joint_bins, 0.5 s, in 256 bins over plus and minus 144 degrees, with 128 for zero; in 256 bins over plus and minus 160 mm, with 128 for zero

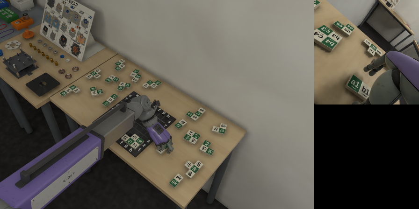R joints 2 75 170 -38 -84 107, 667 -140 832, -1 -3 -100, -21 -98 3, 66, tips 15 7 122, 24 88 123, 6 88 123, -9 32 79, -18 32 70. Torso joints 702. Base. Camera 17 -455 1907, 59 32 -74, 50 -87 2

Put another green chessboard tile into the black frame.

128 127 131 128 129 129 113 128 136 128 128 120 128 128 120 128 128 128 128 128 128 128 128 128 128 128
